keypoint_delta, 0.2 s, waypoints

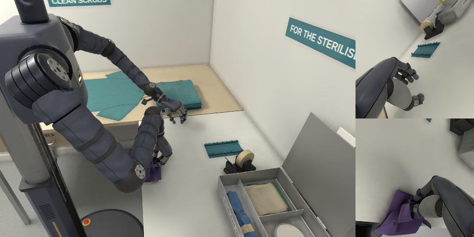R -103 722 741, -48 86 -14, 87 46 -17, 0, tips 14 39 126, 22 51 126, 3 49 127, -13 47 122, -27 49 109. L -7 699 1013, 31 94 -15, -85 35 40, 34, tips 15 -22 124, 21 -71 126, 4 -72 125, -12 -72 122, -28 -74 109. Base. Camera 1611, -1 56 83, 100 1 0

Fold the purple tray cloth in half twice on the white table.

R498501497504503503505502505t501515495i499491497m501495497l500501500 L500500500503498498496501501t500500500i500500500m500500500l500500500 B500500500
